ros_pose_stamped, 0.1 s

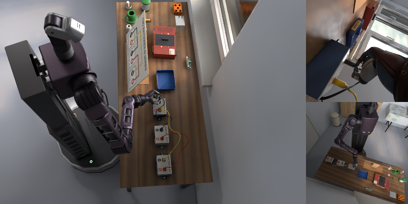R 436 -150 85, 72 -61 -34, 65 76 2, 0, tips 14 31 89, 16 46 90, 5 37 55, -8 35 49, -18 34 45. Base. Camera 57 -622 1503, 22 31 -92, 90 -43 7
pose: {position: {x: 0.4362, y: -0.1503, z: 0.0846}, orientation: {x: 0.289, y: 0.767, z: -0.191, w: 0.539}}
gripper: {position: 0.0000}
thumb: {thumb_x: 0.0142, thumb_y: 0.0306, thumb_z: 0.0895}
index: {index_x: 0.0158, index_y: 0.0458, index_z: 0.0904}
middle: {middle_x: 0.0053, middle_y: 0.0369, middle_z: 0.0553}
ring: {ring_x: -0.0084, ring_y: 0.0353, ring_z: 0.0492}
little: {little_x: -0.0179, little_y: 0.0342, little_z: 0.0447}
base: {forward: 0.0000, left: 0.0000, turn_left: 0.000}

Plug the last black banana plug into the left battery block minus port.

pose: {position: {x: 0.4342, y: -0.1490, z: 0.0847}, orientation: {x: 0.289, y: 0.768, z: -0.191, w: 0.539}}
gripper: {position: 0.0245}
thumb: {thumb_x: 0.0132, thumb_y: 0.0125, thumb_z: 0.0912}
index: {index_x: 0.0132, index_y: 0.0659, index_z: 0.0915}
middle: {middle_x: 0.0053, middle_y: 0.0363, middle_z: 0.0620}
ring: {ring_x: -0.0084, ring_y: 0.0341, ring_z: 0.0537}
little: {little_x: -0.0177, little_y: 0.0333, little_z: 0.0483}
